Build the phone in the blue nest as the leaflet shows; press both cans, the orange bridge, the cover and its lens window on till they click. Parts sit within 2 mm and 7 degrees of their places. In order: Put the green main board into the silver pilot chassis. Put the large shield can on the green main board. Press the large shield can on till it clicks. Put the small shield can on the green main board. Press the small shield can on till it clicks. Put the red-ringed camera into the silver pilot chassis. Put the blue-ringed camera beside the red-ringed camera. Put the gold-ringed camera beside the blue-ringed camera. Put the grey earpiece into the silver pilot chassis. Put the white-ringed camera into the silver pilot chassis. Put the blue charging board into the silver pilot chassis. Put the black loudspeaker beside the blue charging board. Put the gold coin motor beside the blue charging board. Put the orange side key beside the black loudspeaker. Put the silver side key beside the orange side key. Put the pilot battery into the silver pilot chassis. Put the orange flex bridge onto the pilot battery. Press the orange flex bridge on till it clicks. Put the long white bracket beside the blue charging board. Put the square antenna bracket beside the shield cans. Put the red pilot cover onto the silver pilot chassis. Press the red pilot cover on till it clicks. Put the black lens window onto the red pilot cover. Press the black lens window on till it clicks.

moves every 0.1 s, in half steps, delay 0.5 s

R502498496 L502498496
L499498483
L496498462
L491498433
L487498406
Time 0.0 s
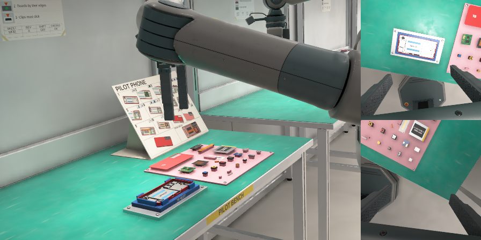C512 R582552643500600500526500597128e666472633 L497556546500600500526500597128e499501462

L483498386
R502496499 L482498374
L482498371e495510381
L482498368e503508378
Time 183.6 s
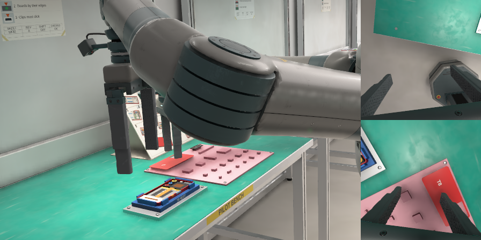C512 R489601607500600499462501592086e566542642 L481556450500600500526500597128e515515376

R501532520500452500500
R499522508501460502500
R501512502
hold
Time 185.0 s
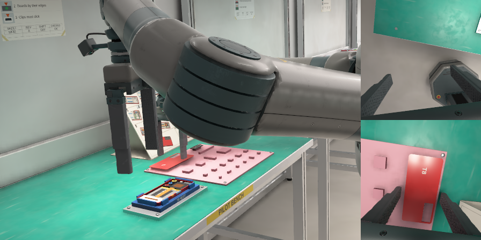C512 R488609624500600500418500557086e571544645 L481556450500600500526500597128e515515376

R503500500500500500500
R503498500
hold
hold
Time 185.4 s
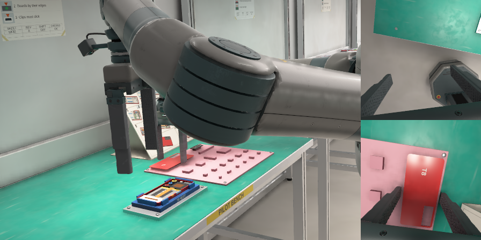C512 R487612625500600500417500556086e570546645 L481556450500600500526500597128e515515376

hold
hold
R502498499
hold
hold
R502498499500500500487
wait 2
R502498499500500500496
R503488498
R502472496
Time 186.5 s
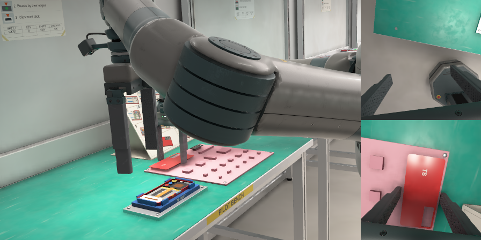C512 R487613624500600500417500556086e570546645 L481556450500600500526500597128e515515376

R501450482
R501432456
R500434423
R501454395
R500478375e453490466
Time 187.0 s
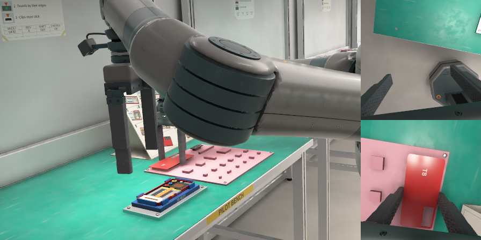C512 R488612624500600500417500556075e570546645 L481556450500600500526500597128e515515376

R498490366e449494461
R499496363
R500498362
R499498360
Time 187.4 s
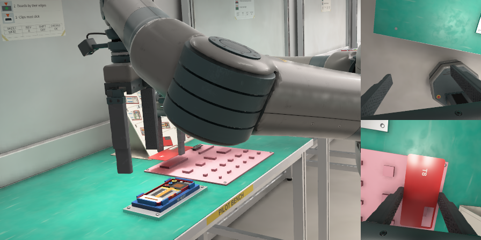C512 R487603616500600500417500556075e569542644 L482556450500600500526500597128e515515376

R499498360
R500498362e434498433
R500498362
R500502368
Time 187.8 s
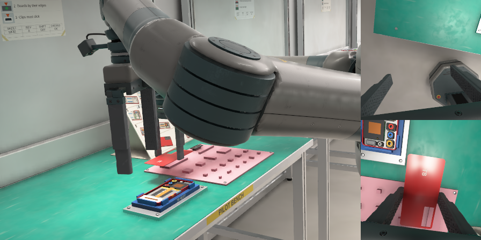C512 R487601594500600500417500556075e561541638 L481556449500600500526500597128e514515376

R499510373
R501520395
R501532428
R502532460498502501500
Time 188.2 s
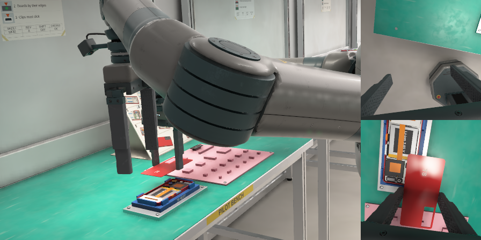C512 R486601570500600500417500556075e550542629 L481556449500600500526500597128e514515376

hold
hold
hold
hold
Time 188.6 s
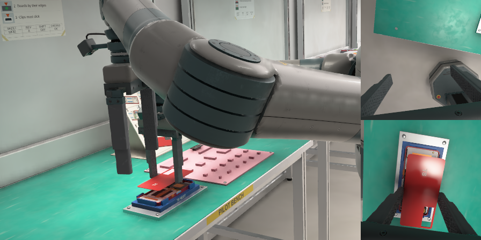C512 R486603550500600500417500556075e540542616 L481556449500600500526500597128e515515376

hold
hold
R502498503
hold
R502498503
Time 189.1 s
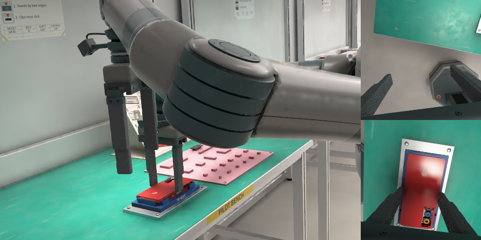C512 R486607547500600500418500557075e538545613 L481556449500600500526500597128e514515376

hold
hold
R501500502
R501502502
R501506502
R503508500
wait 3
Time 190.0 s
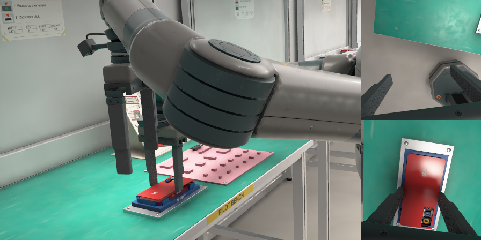C512 R486607547500600500418500557075e539545614 L481556449500600500526500597128e515515376

hold
R501498502500498500510
R501498502500498500504
hold
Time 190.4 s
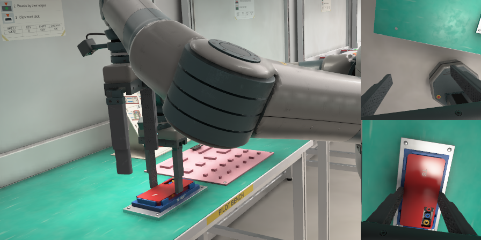C512 R486608547500600500418500557075e539546614 L481556449500600500526500597128e515515376

hold
R503496500
R503490500
R503486500
hold
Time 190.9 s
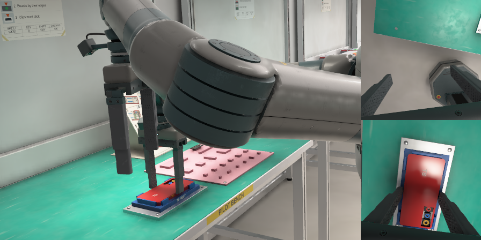C512 R486608547500600500417500556079e539546614 L481556449500600500526500597128e515515376

R501492502
hold
R501496502500502500465
hold
hold
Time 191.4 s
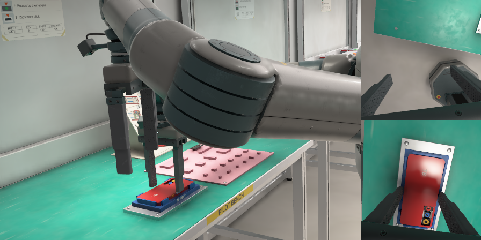C512 R486607547500600500417500556079e538545613 L481556449500600500526500597128e515515376

hold
R503500500
R503506500
R503512500
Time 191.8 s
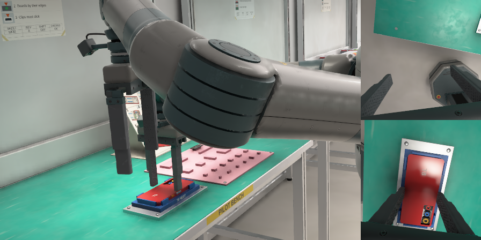C512 R485606547500600500418500557055e538545613 L481556449500600500526500597128e515515376

R503514500
R501516502
R504522502
R504530502
R504538502
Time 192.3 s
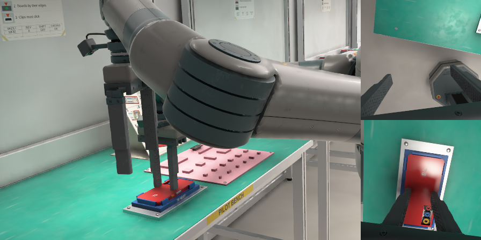C512 R485607547500600500418500557044e538545613 L481556449500600500526500597128e515515376

R504542502
hold
hold
hold
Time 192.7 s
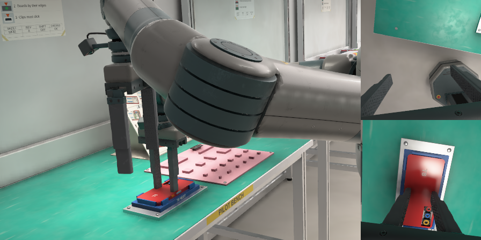C512 R485608547500600500418500557044e538546613 L482556449500600500526500597128e514515376

R504522502
R504504502
R504490502
R504478505
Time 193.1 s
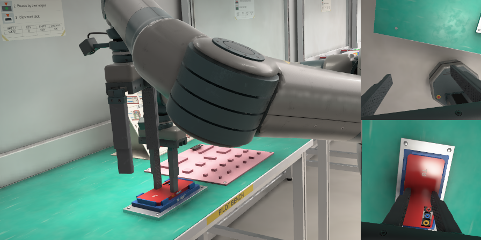C512 R485608547499600500418500557044e538546613 L482556449500600500526500597128e514515376

R507464522
R513454546
R519462582e542480559
R524476611e558484576
R526490633
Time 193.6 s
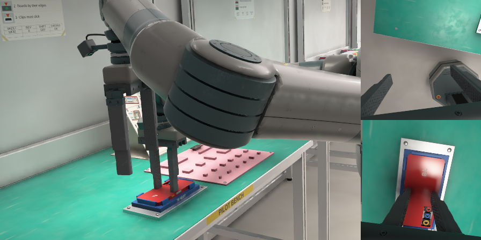C512 R485608547500600500418500557044e538546613 L481557449500600500526500597128e514516376

R528496638500500500490
R529498640
R529498640
R529498640
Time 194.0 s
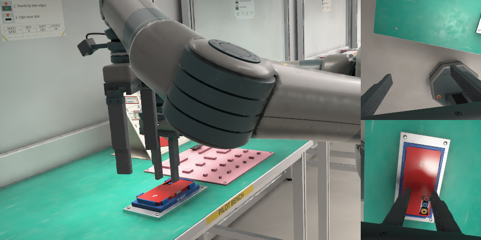C512 R487602553500600500418500557044e541543618 L481556449500600500526500597128e515515376

R529498640e576496560
R529500640
R529498640
R529498640
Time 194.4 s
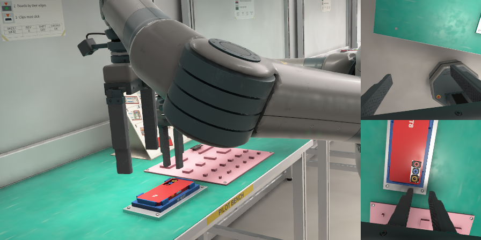C512 R491601576500600500418500557034e554542633 L481556449500600500526500597128e515515376

R528498638
R528500638
R528500638e555496528
R529498640e553492525
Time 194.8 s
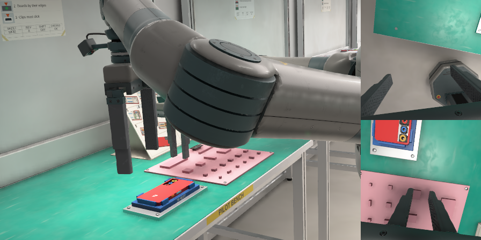C512 R496601599500600499418500557034e568542644 L481556450500600500526500597128e515516376

R528500638
R529508633
R526522620
R518534588
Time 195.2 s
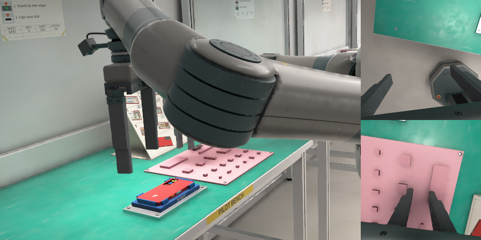C512 R500601623500600499418500557034e580543651 L482556450500600500526500597128e515516376

R511540553
R506532521
hold
hold
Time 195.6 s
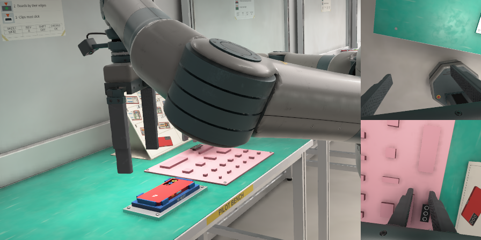C512 R505601646500600499418501557034e589542655 L482556450500600500526500597128e514515376

R502498499
hold
hold
hold
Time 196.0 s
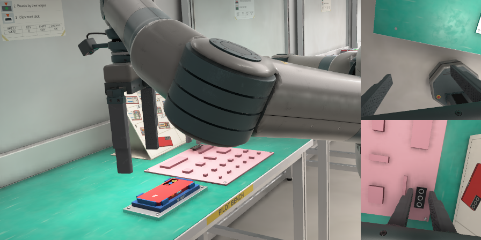C512 R507608658500600499418501557034e592544656 L482556450500600500526500597128e515515376

hold
R501496494
hold
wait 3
R502512499
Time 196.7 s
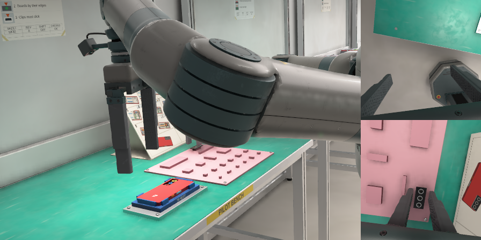C512 R507608658500600500418500557034e593545656 L482556450500600500526500597128e514515376

R502524499
R502526499
R502518499
hold
hold
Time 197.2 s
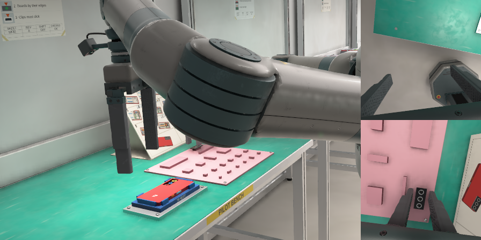C512 R507608658500600500418500557034e592545656 L482556450500600500526500597128e514515376

R502498499
hold
hold
R502498499500500500488
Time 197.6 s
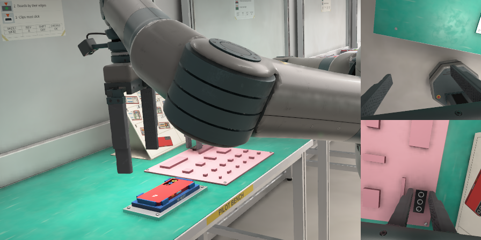C512 R507612658500600500418500557034e592546656 L481556450500600500526500597128e514515376

hold
hold
R502498499500500500496
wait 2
R500488497
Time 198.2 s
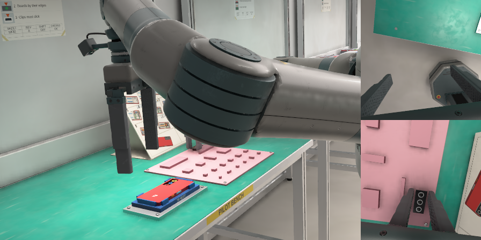C512 R507613658500600500418500557024e592546656 L482556450500600500526500597128e514515376

R502472496
R497450480e488476497
R491434453
R485436420
R481456392
R476478373
R474492367
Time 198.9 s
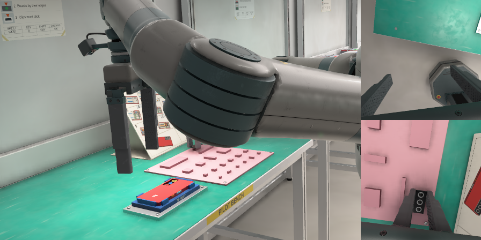C512 R507610657500600500418500557024e592546656 L481556450500600500526500597128e514515376

R473496363e436500471
R473498363e433498467
R475498362
R475498362
